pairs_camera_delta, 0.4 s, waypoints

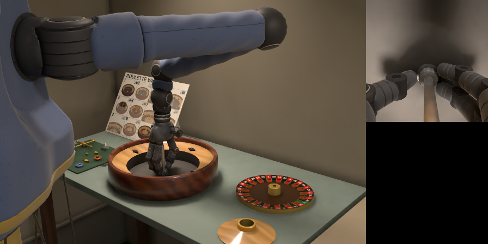R -71 164 1691, 2 96 29, -62 24 -75, 27, tips 0 -25 176, 15 24 178, -15 24 178. Base. Camera 716, -3 -95 -31

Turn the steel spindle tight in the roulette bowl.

position x=-2 y=+0 z=+0 rotation rx=-1.2 ry=-42.9 rz=-14.0 thumb thumb_x=+0 thumb_y=+1 thumb_z=+0 index index_x=+0 index_y=+0 index_z=+0 middle middle_x=+0 middle_y=+0 middle_z=+0
